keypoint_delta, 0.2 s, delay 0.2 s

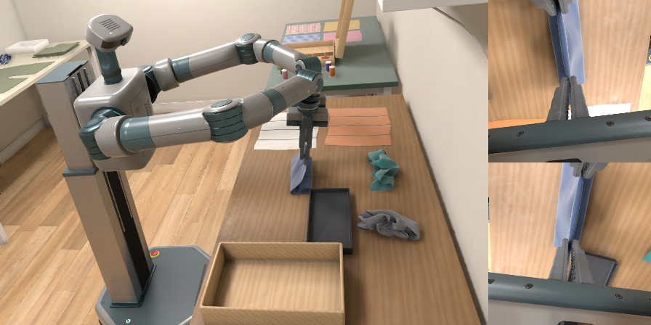R 104 769 1336, -12 99 2, 99 12 -9, 7. L 116 770 1462, -12 99 1, -99 -12 9, 5. Base. Camera 895, -7 50 86, 99 13 0

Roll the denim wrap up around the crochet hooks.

R536522496501499499492499500 L536521495501500502490499503 B500500500
